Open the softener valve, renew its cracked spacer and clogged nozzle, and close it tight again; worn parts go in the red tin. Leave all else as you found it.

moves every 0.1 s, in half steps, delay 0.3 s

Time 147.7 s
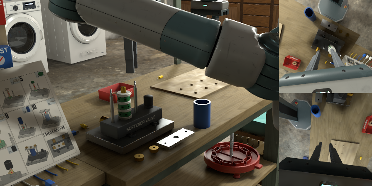C519 R559582596500600500427501569032e639520622 L491582543501600500475500403046e465517460

L533498531500624502500
L535500531500624502500
L533514533500620500500
L531532530500612500500e508538544
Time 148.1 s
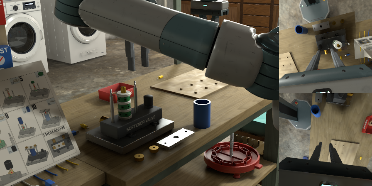C519 R559582596500600500427501569032e639520622 L496582548501600500421501439046e466520467

L523564521502584500500e500548531
L514586511502552500500e496554522
L508590501
L502578498
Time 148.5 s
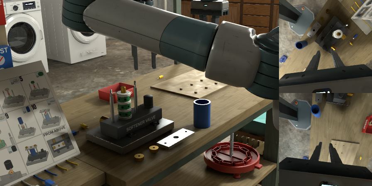C519 R559582596500600500427501569032e639520622 L501585553500600499400500498046e468524474

L500550498
L500526498
hold
hold
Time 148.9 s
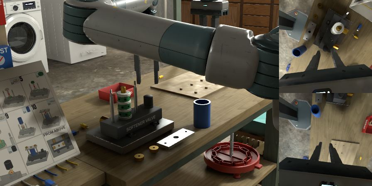C519 R559582596500600499427501569032e639520622 L502598554500600499401500514046e467532477

hold
hold
L501516496
L501534496
L501554496
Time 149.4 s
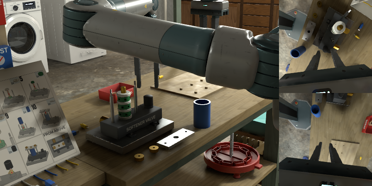C519 R559582596500600499427501569032e639520622 L502600554500600500401500514046e467534477

L500562498
L500558498
L500542498
L501526496
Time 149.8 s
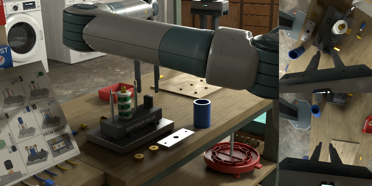C519 R559582596500600499427501569032e639520622 L502605554500600500401500514046e466537477

hold
hold
L502500498500500500460
L502498498500500500460
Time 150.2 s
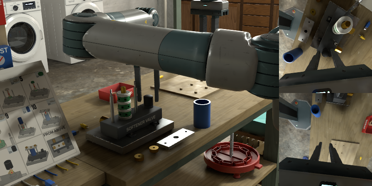C519 R559582596500600499427501569032e639520622 L502612554500600500401500514046e466541477

L502498498500500500469
hold
hold
hold
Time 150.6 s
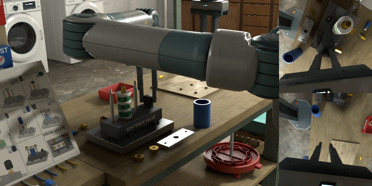C519 R559582596500600500427501569032e639520622 L502613554500600500401500514031e466542477

L500498498500484500500
L500496498500462500500
L500496498500424500500e503490505
L500496498500388500500
L500496498500364500500
L500496498500352500500
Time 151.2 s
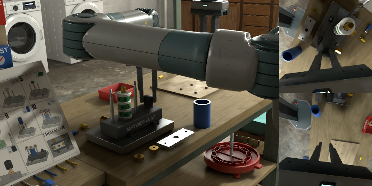C519 R559582596500600499427501569032e639520622 L502613554500600500400500504031e466542477

L500496498500348500500e504484503
L500496498500346500500
L498496498500346500500
L498496498500346500500
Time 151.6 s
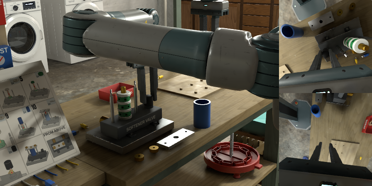C519 R559582596500600499427501569032e639520622 L503613554500600500421500439031e466540477

L498496498500346500500
L499496496500346500500e504484503
L499496496500346500500
L499496496500346500500
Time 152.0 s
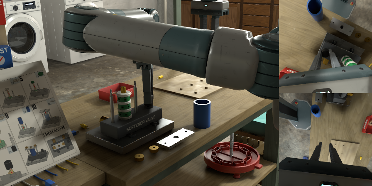C519 R559582596500600499427501569032e639520622 L503613555500600500491500400031e466537477

L499496494500346500500e506480503
L499496494500346500500
L499496494500346500500
L499496494500346498500
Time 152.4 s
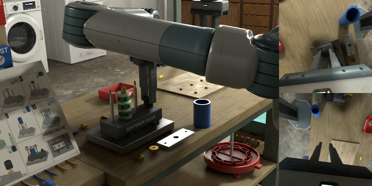C519 R559582596500600499427501569032e639520622 L503613555500600500567500426031e467535477

L500496492500346498500e506482503
L501498492500346498500e506476501
L501498492500346498500e507480505
L501498492500346498500e507482505
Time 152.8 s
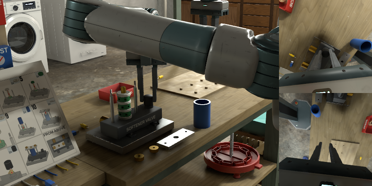C519 R559582596500600499427501569032e639520622 L502612555499600500600501499031e468532478

L503498493500346498500e507478503
L503498493500346498500
L503498494500346498500
L503498494500346498500
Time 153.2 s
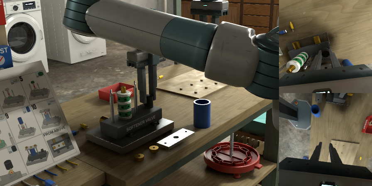C519 R559582596500600499427501569032e639520622 L502612555499600500568500573031e469528478

L505498495500346498500
L505498495500354498500
L505498497500392498500
hold
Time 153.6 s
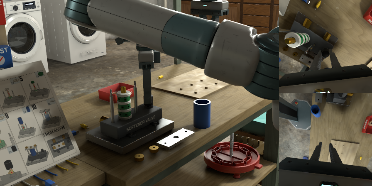C519 R559582596500600499427501569032e639520622 L502612555499600500493500600031e470524478

hold
hold
hold
hold
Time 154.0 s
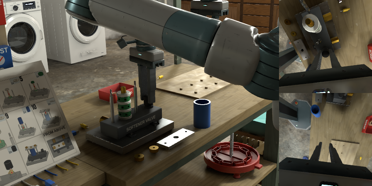C519 R559582596500600499427501569032e639520622 L502612554500600499441500581031e471521479

L503498496502500498513
hold
hold
L500498498500500500500
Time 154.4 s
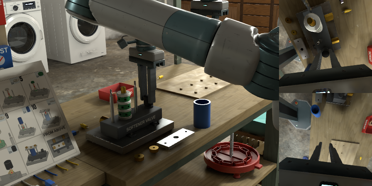C519 R559582596500600499427501569032e639520622 L502612554500600499439500580031e471521479

L500498498500502500500
L500498498500516500500
L500498498500538500500
L501498496500576500500e496514501
L501500496500610500500
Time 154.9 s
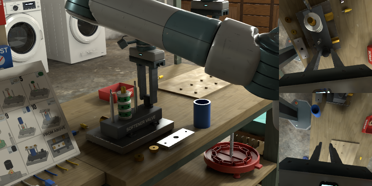C519 R559582596500600499427501569032e639520622 L502612554500600500439500580044e471521478

L500500498500634500500
L500500498500646500500
L500498498502650500500
L500498498502654500500e492526499
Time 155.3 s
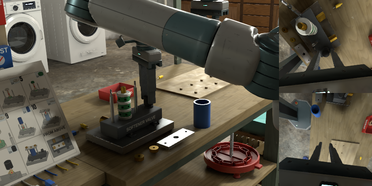C519 R559582596500600499427501569032e639520622 L502612554500600500467500595044e470522478

L501498496502654500500
L501498496500654500500
L501498496500654500500
L500498498500654500500
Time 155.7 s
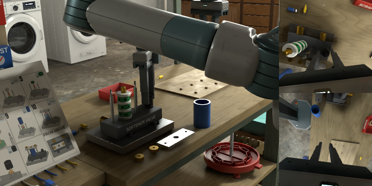C519 R559582596500600499427501569032e639520622 L502612554500600500544500590044e469527478

L500498498502652500500
L500498498502652500500e496518499
L500500498502652500500
L500498498500654500500
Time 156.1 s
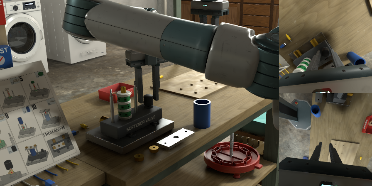C519 R559582596500600499427501569032e639520622 L502612554500600500596500528044e468531478

L501498496500654500500
L501500496500654500500
L500500498500654500500
L500498498500654500500e499516504
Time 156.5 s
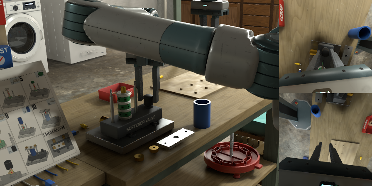C519 R559582596500600499427501569032e639520622 L502612554500600500586500449044e467533477

L500498498500654500500
L500498498500654500500
L501498496502652500500
L501498496502652500500
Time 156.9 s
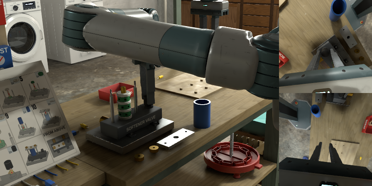C519 R559582596500600499427501569032e639520622 L502612554500600500521500402044e466537477

L501498496502652500500e498512500
L500498498500654502500
L500500498500654502500
L502500498500646502500
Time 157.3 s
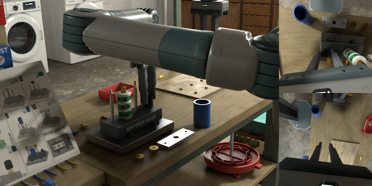C519 R559582596500600499427501569032e639520622 L502612554500600500443500418044e466539477

L500500498500608500500
L500498498500564500500
hold
L501498496500510500460
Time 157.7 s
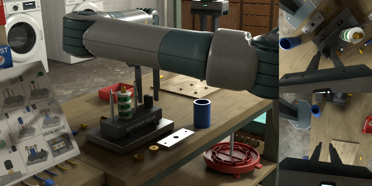C519 R559582596500600499427501569032e639520622 L502612554500600500401500486044e466541477

L500498498500502500460
L500498498500500500469
hold
L500498498500496500500
